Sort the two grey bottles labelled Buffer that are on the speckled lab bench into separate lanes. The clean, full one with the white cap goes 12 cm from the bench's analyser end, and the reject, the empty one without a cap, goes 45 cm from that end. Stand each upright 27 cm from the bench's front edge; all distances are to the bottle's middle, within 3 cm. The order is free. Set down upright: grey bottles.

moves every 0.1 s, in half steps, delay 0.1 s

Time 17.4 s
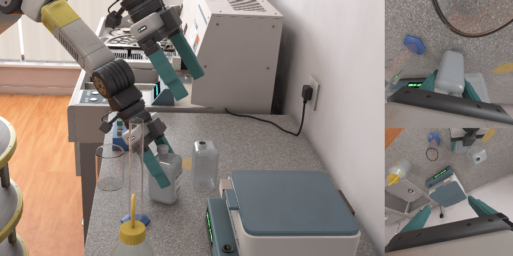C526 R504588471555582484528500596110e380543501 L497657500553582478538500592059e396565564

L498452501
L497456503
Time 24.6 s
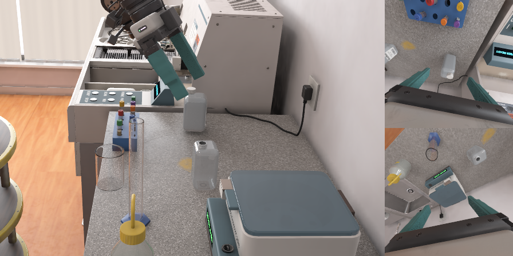C526 R504588472555582484528500596110e380543501 L491629600557582500500500600110e371538612

hold
hold
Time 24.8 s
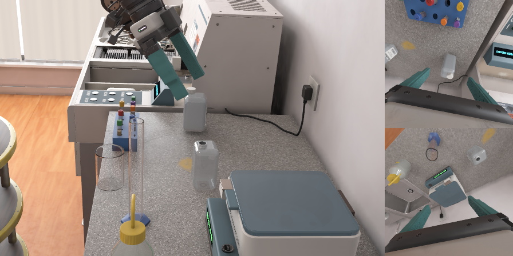C526 R504588472555582484528500596110e380543501 L491629600557582500500500600110e371538612

hold
hold
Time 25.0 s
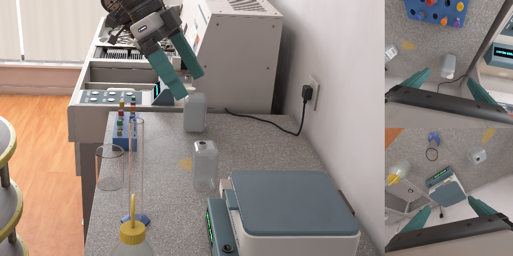C526 R504588472555582484528500596110e380543501 L491629600557582500500500600110e371538612

done
